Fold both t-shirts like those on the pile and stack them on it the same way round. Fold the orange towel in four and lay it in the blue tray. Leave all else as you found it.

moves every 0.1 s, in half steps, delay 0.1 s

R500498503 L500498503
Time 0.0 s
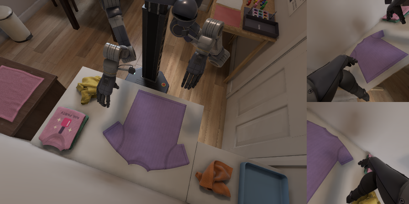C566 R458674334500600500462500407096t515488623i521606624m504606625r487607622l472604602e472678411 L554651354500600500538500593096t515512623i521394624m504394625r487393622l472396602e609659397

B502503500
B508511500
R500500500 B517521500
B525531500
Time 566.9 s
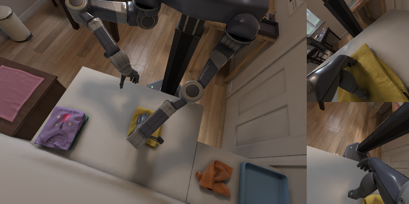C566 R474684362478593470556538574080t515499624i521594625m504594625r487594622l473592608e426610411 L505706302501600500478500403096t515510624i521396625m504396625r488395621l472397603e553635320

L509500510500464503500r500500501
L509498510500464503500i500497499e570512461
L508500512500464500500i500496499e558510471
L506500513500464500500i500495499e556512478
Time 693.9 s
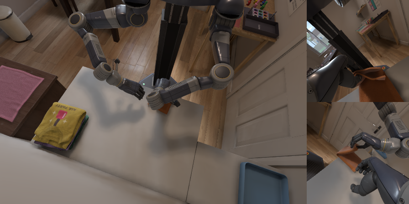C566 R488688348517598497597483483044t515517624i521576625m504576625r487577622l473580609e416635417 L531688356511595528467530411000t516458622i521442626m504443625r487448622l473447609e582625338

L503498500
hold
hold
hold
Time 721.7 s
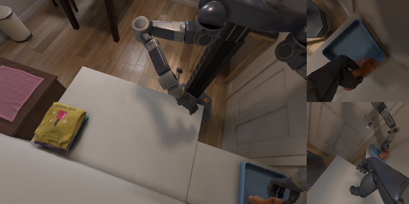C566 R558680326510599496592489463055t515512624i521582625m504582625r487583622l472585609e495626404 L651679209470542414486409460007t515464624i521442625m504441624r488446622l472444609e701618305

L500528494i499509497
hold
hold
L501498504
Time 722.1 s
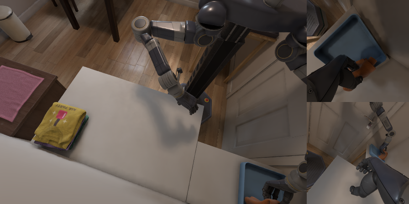C566 R558680326510599496592489463055t515512624i521582625m504582625r487583622l472585609e495626404 L651685208471541413487409461007t515464624i521442625m504441624r488446622l472444609e700621305

hold
hold
hold
L501508504
L502518509
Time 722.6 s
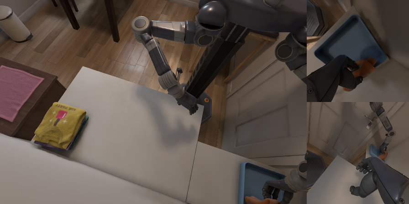C566 R558680326510599496592489463055t515512624i521582625m504582625r487583622l472585609e495626404 L651685208471541413487409461007t515464624i521442625m504441624r488446622l472444609e700621305

L504522510503500500500
L504520510
L504518513504500499500
L506518516506500497500
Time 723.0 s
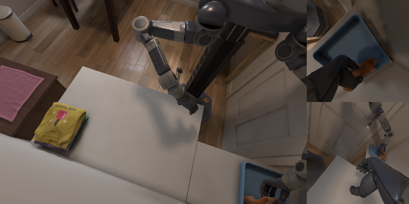C566 R558680326510599496592489463055t515512624i521582625m504582625r487583622l472585609e495626404 L652690210471542414487409460007t515464624i521442625m504441624r488446622l472444609e701623305

L508516517506500497500e499500501
L506516519506500497500e500498503
L506514519504500499500e503500500
L508514520506500497500
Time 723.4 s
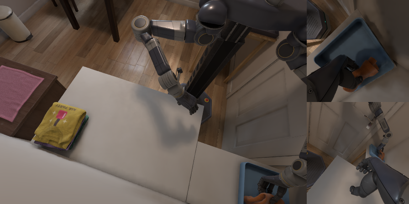C566 R558680326510599496592489463055t515512624i521582625m504582625r487583622l472585609e495626404 L653694214472547416485412456007t515464624i521442625m504441624r488446622l472444609e701623306

L509510519506500497500i500510497
L506510519507500499500
L508514520509500498500
L508512520509500498500t501484495
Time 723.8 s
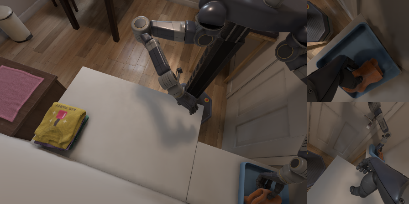C566 R558680326510599496592489463055t515512624i521582625m504582625r487583622l472585609e495626404 L654697217472551419484414451007t515464624i522442625m504441624r488446622l472444609e702624306

L508510520509500498500m500504499
L508510520509500498500l500501500
L508510520510500496500i499511496r500502499
L506510519510500496500
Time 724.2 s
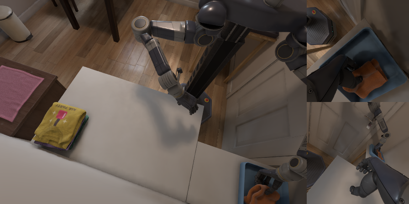C566 R558680326510599496592489463055t515512624i521582625m504582625r487583622l472585609e495626404 L656700222474557422482418446007t515463624i522442626m504441625r488446622l472445609e703624306

L504506513
hold
hold
hold
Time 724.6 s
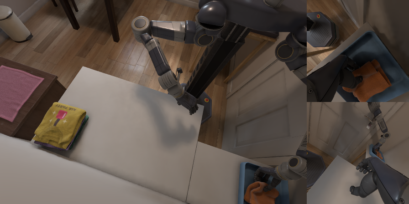C566 R558680326510599496592489463055t515512624i521582625m504582625r487583622l472585609e495626404 L656701224474560424481420443007t515463624i521442626m504441625r487446622l472445609e703624306

hold
hold
L500498503
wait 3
L500498503506498497500
L501498504510496496500
L501496504513496496500
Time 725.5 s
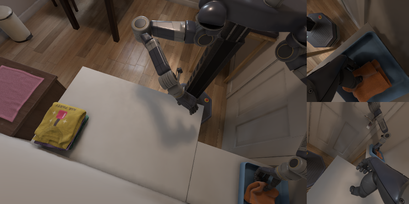C566 R558680326510599496592489463055t515512624i521582625m504582625r487583622l472585609e495626404 L656701224476564427481423440007t515463624i522442626m504441625r487446622l472445609e701624305

L501496504513496496500m501505498
L501496507513496496500
L502496509513496496500
L502496509513496496500t501484494
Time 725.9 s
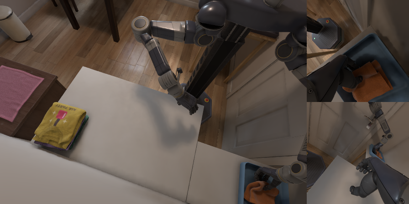C566 R558680326510599496592489463055t515512624i521582625m504582625r487583622l472585609e495626404 L657701225480571433480430432006t515463624i522441626m504441625r487446622l472445609e697624304

L504496510513494496500
L504494513513494496500
L504492513512496495500
L504494510507498496500
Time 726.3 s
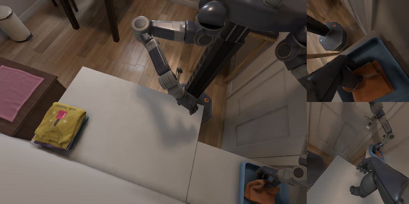C566 R558680326510599496592489463055t515512624i521582625m504582625r487583622l472585609e495626404 L657700228485578439481437424006t515462624i522441626m504441625r487446622l472445609e693623302

hold
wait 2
L501500501
Lt501487495i499511496m500504498r500501500
L501498499t500494498i499506498m500502499r500498500l500497500e490492498
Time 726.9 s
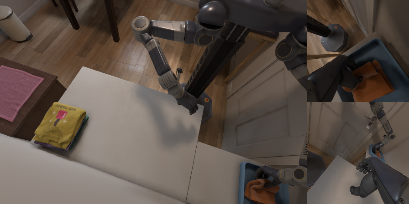C566 R558680326510599496592489463055t515512624i521582625m504582625r487583622l472585609e495626404 L658700228485579440481438424006t515462624i522441626m504441625r487446622l472445609e693623302

L501496499499498501500t500503500i499498499m500498500r500492500l500494500e493496495
L500496497t500506501i500496500m500496500l501493500e494498500
L501498499t500508500i500494499m500494500r500491500l500490500e494502500
L501496499t500508500i500495499m500495500
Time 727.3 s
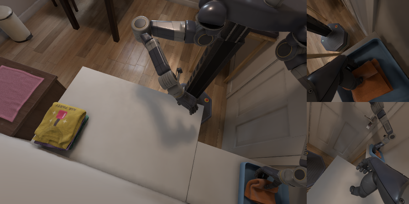C566 R558680326510599496592489463055t515512624i521582625m504582625r487583622l472585609e495626404 L658700227486578439482438424017t515469624i521437625m504437625r487438622l473437609e692622302

L501496501500498500500t500507500i500495500m500495500r500494500l500493500
L500494500497498500500t500503500
Lt500503500i500496500m500496500r500495500l500495500
L501496501
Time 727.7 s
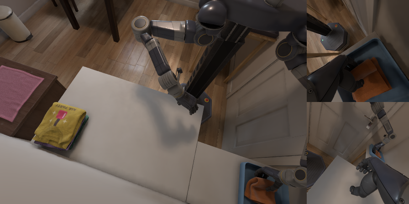C566 R558680326510599496592489463055t515512624i521582625m504582625r487583622l472585609e495626404 L658699227486578439482437424029t515475624i521431625m504431625r487431622l473429609e692622302

L503494503t500504500i500496500m500496500r500496500l500495500
L503494503
L503494503t500505500i500496500m500496500r500496500l500496500
L500494503i500497500m500497500l500497500
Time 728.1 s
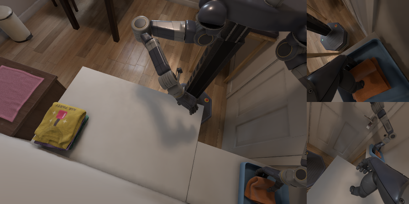C566 R558680326510599496592489463055t515512624i521582625m504582625r487583622l472585609e495626404 L658698227486578438483437424037t515479624i521427625m504427625r487427622l473424609e693621302

L501492504t500505500i500495500m500495500r500495500l500495500
L501492504i500497500l500497500
L503492503t500505500i500496500m500495500r500495500l500496500
L503492503i500497500m500497500
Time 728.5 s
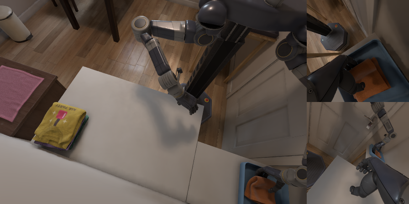C566 R558680326510599496592489463055t515512624i521582625m504582625r487583622l472585609e495626404 L658697227486578438482437424048t515484624i521422625m504421625r487421622l473419610e693621302

hold
hold
hold
L501494504t500504500i500496500m500496500r500496500l500496500
L503490506501500501500
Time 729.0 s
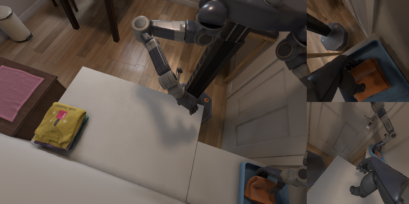C566 R558680326510599496592489463055t515512624i521582625m504582625r487583622l472585609e495626404 L658696228486578439483437424054t515487624i521419625m504419625r487418622l473416610e694620302

L504484507503500500500t500507500i500493500m500493500r500494500l500496500
L504480507t500503500i500497500m500497500r500497500l500497500
L504476507t500507500i500494500m500494500r500494500l500496499
L505472512t500503500i500497500m500497500r500497500l500497499
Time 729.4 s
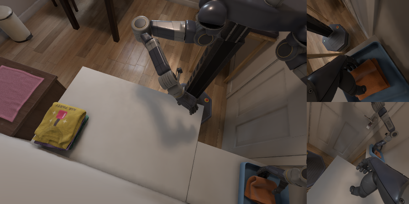C566 R558680326510599496592489463055t515512624i521582625m504582625r487583622l472585609e495626404 L659692229486578440483438424066t515494624i521412625m504412625r487412622l472410609e695618303

L504470513497500500500t500505500i500495500m500495500r500495500l500495498
L501472513
L499472511497500503500t500504500i500497500m500497500r500496500l499495498
Re499500499 L499470511497500503500i500498500m500498500e513478505
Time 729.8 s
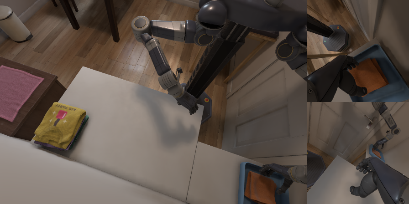C566 R558680326510599496592489463055t515512624i521582625m504582625r487583622l472585609e495626404 L659686231486577438483436425076t515499624i521407625m504407625r487407622l473408608e700615304

L497472511496500501500
L492472510494500500500m500499500l500497499
L488474511496500501500
L487476512496500501500
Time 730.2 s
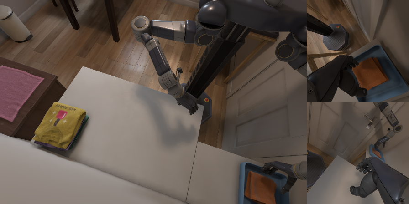C566 R558680326510599496592489463055t515512624i521582625m504582625r487583622l472585609e495626404 L657680233485575436483434427079t514500624i521406625m504406625r487406622l473405607e702610305

L484478512496500501500
L483478511496500501500
L481478512496500501500
L483480511496500501500
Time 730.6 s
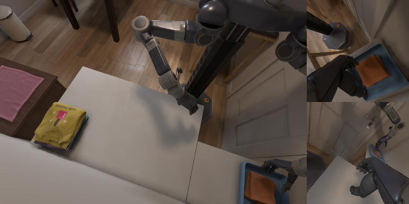C566 R558680326510599496592489463055t515512624i521582625m504582625r487583622l472585609e495626404 L653676235485573433484431429079t514500624i521406625m504406625r487406622l473405607e703608306

L490488507
hold
hold
hold
L474484516499500501500t501502500i500497500m500498500r500498499l500498499e489484497
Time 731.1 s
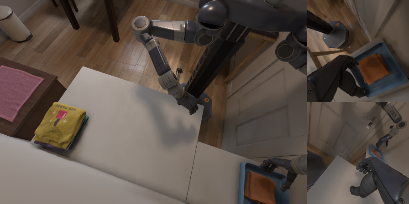C566 R558680326510599496592489463055t515512624i521582625m504582625r487583622l472585609e495626404 L652674235485572432484431430079t514500624i521406625m504406625r487406622l473405607e703607306

L448468529t501504500i500496500m500496500r500496500l500497499
L438462535497498500500t500504500i500496500m500496500r500496500l499497498
L439466537t500503500i500497500m500497500r500497500l499497499
L439472537t500503500i500497500m500497500r500497500l500497499
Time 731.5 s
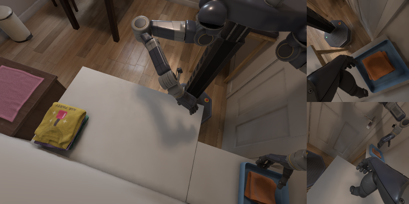C566 R558680326510599496592489463055t515512624i521582625m504582625r487583622l472585609e495626404 L641668241485571431485430431088t515505624i521402625m504402625r487401622l472402605e698602305

L440474538499500501500t500503500i500497500m500496500r500496500e468482491
L440476541l500498499e468478494
L440480544496500501500t500503500i500498500m500497500r501497500l500497498
L443482547
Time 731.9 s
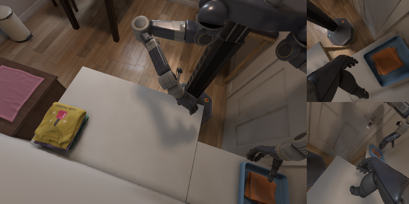C566 R558681326510599496592489463055t515512624i521582625m504582625r487583622l472585609e495626404 L627663249485570430485429431095t515508624i521398625m504398625r487397622l472399604e692598303

L444482551496500501500t500502500i500498500m500497500r500498500l500497498
L447484554t500501500m500498500e466484496
L448488556497500500500t500502499i500497499m500497500r500498500l499495498e465484497
L449490557497500500500e465488497
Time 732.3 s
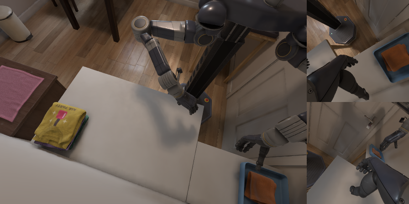C566 R558680326510599496592489463055t515512624i521582625m504582625r487583622l472585609e495626404 L614659260485568428485427433096t515510623i522396625m504395626r487395622l473399604e685595302

L455492555497500503500e468492497
L474496534
hold
hold
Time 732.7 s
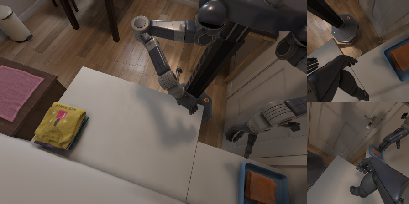C566 R558681326510599496592489463055t515512624i521582625m504582625r487583622l472585609e495626404 L606658269484567427486425435096t515512623i522394624m504393626r488394622l472396602e681594302

L503500500
hold
hold
hold
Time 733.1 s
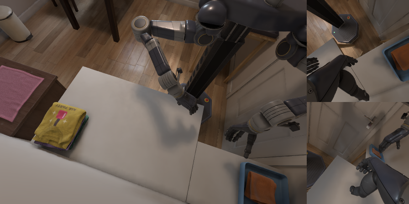C566 R558681326510599496592489463055t515512624i521582625m504582625r487583622l472585609e495626404 L606658268484567427486426435096t515512623i522394624m504393626r488394622l472396602e681594302

hold
hold
hold
hold
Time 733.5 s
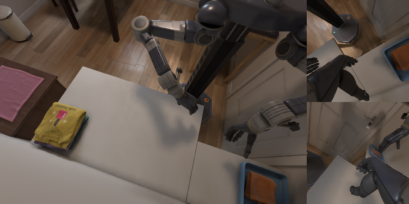C566 R558680326510599496592489463055t515512624i521582625m504582625r487583622l472585609e495626404 L606658268484567427486426435096t515512623i522394624m504393626r488394622l472396602e681594302

hold
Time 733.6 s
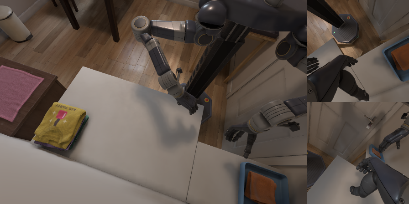C566 R558680326510599496592489463055t515512624i521582625m504582625r487583622l472585609e495626404 L606658268484567427486426435096t515512623i522394624m504393626r488394622l472396602e681594302

hold
hold
hold
hold
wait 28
done
